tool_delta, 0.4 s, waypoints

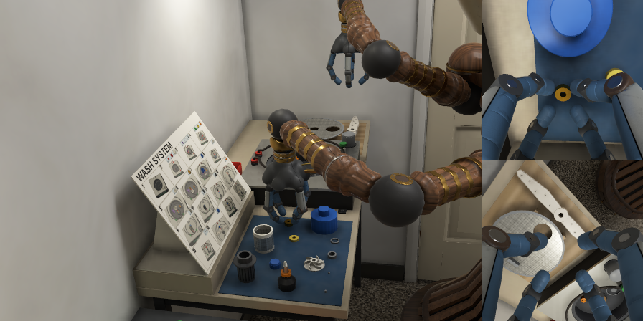R 351 576 1841, 0 100 0, -26 0 -96, 62, tips 0 -41 179, 40 0 179, 0 41 179, -40 0 179. L 62 781 1265, 0 100 0, 53 0 -85, 36, tips 0 27 179, 28 0 179, 0 -28 178, -28 0 179. Camera 1679, -4 43 90, 100 10 0

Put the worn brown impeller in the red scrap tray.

R465593523500500500503t500499500i502500500m500502500r498500500 L499500477500500500499t500500499i500500500m500500500r500500499
